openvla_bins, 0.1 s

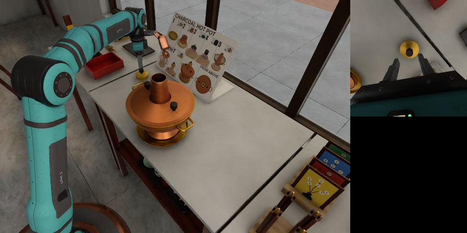R -177 -279 1168, 1 70 72, -14 -71 69, 50. Camera 1545, -1 -69 -72

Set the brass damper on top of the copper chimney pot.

128 128 128 128 128 128 116
